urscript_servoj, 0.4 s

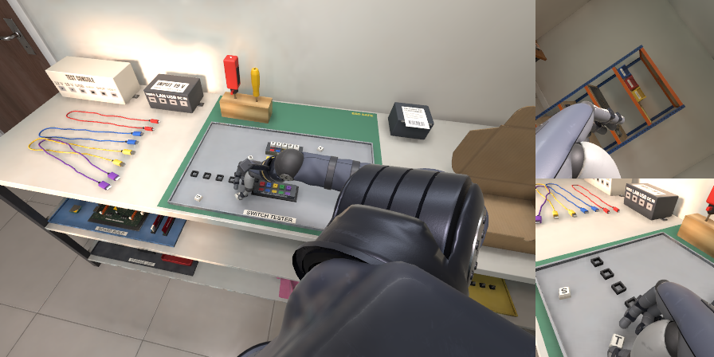R joints -25 53 5 117 34 -44 63, 439 -363 883, 21 40 -89, 88 -47 -1, 13, tips 15 27 125, 15 66 126, 7 44 74, -9 40 66, -21 39 59. L joints 45 22 -9 129 -15 -83 116, 580 296 1396, 96 -24 13, -24 -97 -3, 96, tips 15 12 123, 21 -106 124, 4 -106 125, -13 -107 122, -28 -104 102. Torso joints 773. Base. Head -52 50. Camera 97 -61 1480, 39 -50 -77, -79 -61 0
servoj([-0.4420, 0.9221, 0.0872, 2.0484, 0.5878, -0.7619, 1.0966]) # right
rq_move(220) # right
set_thumb([0.015, 0.027, 0.125]) # right
set_index([0.015, 0.066, 0.126]) # right
set_middle([0.007, 0.044, 0.074]) # right
set_ring([-0.009, 0.040, 0.066]) # right
set_little([-0.021, 0.039, 0.059]) # right
servoj([0.7814, 0.3850, -0.1548, 2.2560, -0.2694, -1.4490, 2.0227]) # left
rq_move(0) # left
set_thumb([0.015, 0.012, 0.123]) # left
set_index([0.021, -0.106, 0.124]) # left
set_middle([0.004, -0.106, 0.125]) # left
set_ring([-0.013, -0.107, 0.122]) # left
set_little([-0.028, -0.104, 0.102]) # left
set_torso([0.773])
set_base([0.000, 0.000, 0.0000])
set_head([-0.9090, 0.8789])

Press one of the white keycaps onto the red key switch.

servoj([-0.4294, 0.9019, 0.0609, 2.0156, 0.5721, -0.7369, 1.0826]) # right
rq_move(226) # right
set_thumb([0.015, 0.030, 0.125]) # right
set_index([0.016, 0.064, 0.126]) # right
set_middle([0.007, 0.044, 0.073]) # right
